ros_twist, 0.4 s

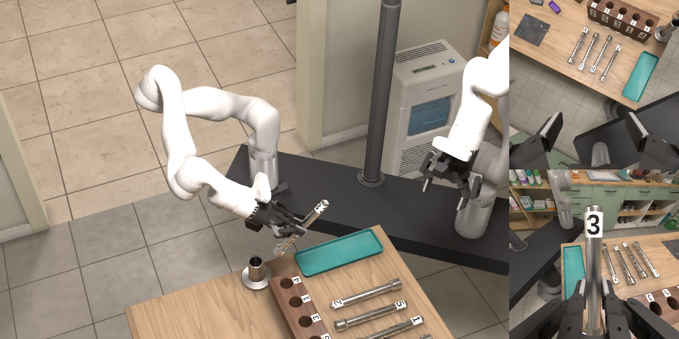R 481 -97 223, -29 72 -63, 89 45 9, 19. L 355 229 304, 32 -12 -94, -40 -92 -2, 85. Camera 1531 210 1549, -65 -25 -72, -32 95 -4

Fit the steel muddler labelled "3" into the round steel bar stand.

right_twist: {linear: {x: 0.068, y: -0.206, z: -0.013}, angular: {x: 0.79, y: 0.45, z: -0.19}}
right_gripper: {position: 0.000}
left_twist: {linear: {x: 0.000, y: 0.000, z: 0.000}, angular: {x: 0.00, y: 0.00, z: 0.00}}
left_gripper: {position: 0.085}
